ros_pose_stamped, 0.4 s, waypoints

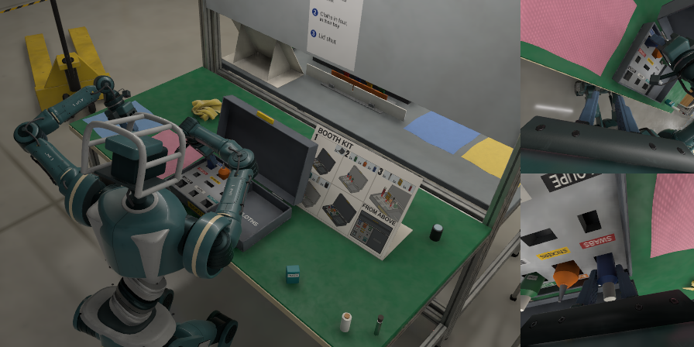R 538 98 865, 39 -14 -91, 34 94 1, 31. L 392 330 993, 0 -47 -88, 1 -88 47, 30. Base. Camera -728 -761 2094, 68 35 -65, 46 -89 1
right_pose: {position: {x: 0.5378, y: 0.0983, z: 0.8645}, orientation: {x: 0.172, y: 0.963, z: -0.034, w: 0.206}}
right_gripper: {position: 0.0311}
left_pose: {position: {x: 0.3920, y: 0.3301, z: 0.9933}, orientation: {x: 0.970, y: 0.003, z: -0.003, w: 0.243}}
left_gripper: {position: 0.0302}
base: {forward: 0.0000, left: 0.0000, turn_left: 0.000}

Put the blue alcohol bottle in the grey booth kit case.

right_pose: {position: {x: 0.5379, y: 0.0983, z: 0.8540}, orientation: {x: 0.171, y: 0.963, z: -0.034, w: 0.207}}
right_gripper: {position: 0.0275}
base: {forward: -0.0001, left: 0.0003, turn_left: 0.000}
